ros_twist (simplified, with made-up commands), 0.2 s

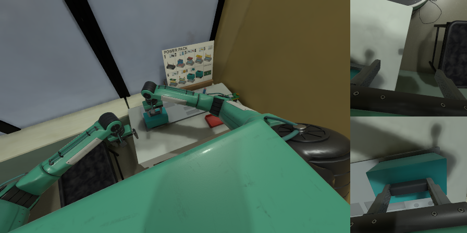R 583 -91 858, 1 0 -100, 5 100 0, 69. L 473 123 845, 0 0 -100, 0 100 0, 110. Base. Camera 120 -29 1495, 50 -23 -83, -41 -91 0

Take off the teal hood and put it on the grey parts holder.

right_twist: {linear: {x: 0.000, y: 0.000, z: -0.005}, angular: {x: 0.00, y: 0.00, z: 0.00}}
right_gripper: {position: 0.084}
left_twist: {linear: {x: 0.000, y: 0.000, z: 0.000}, angular: {x: 0.00, y: 0.00, z: 0.00}}
left_gripper: {position: 0.110}
cmd_vel: {linear: {x: 0.000, y: 0.000}, angular: {z: 0.00}}
